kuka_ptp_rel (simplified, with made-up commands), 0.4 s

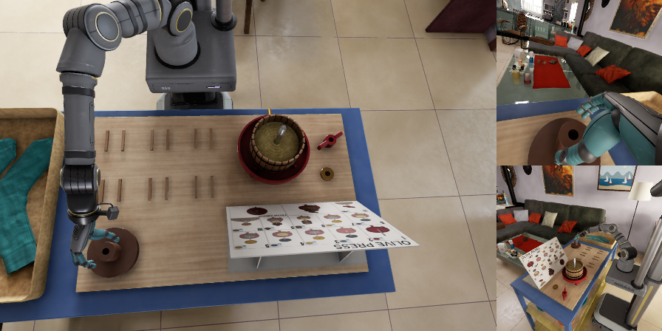R joints 41 54 35 69 -46 22 62, 684 -178 915, 33 33 -88, 71 -70 0, 64, tips 12 1 104, 18 77 105, 4 78 105. Torso joints 521. Base. Camera 725 112 1692, -30 11 -95, 8 99 9

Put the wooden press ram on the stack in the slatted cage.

PTP_REL {A1 -0.97, A2 1.14, A3 -1.77, A4 0.10, A5 -0.44, A6 -1.85, A7 0.96}
